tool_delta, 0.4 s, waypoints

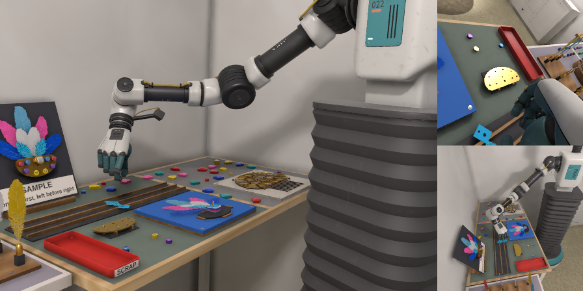R -247 306 1126, 1 100 0, -3 0 -100, 15, tips 17 26 106, 17 68 108, 7 44 74, -10 40 66, -21 39 59. Base. Camera 391, 1 18 98, 100 -4 0

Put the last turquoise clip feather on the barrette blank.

R502501577499499499501t500500500i500500500m500500500r500500499l500500499 B500500500
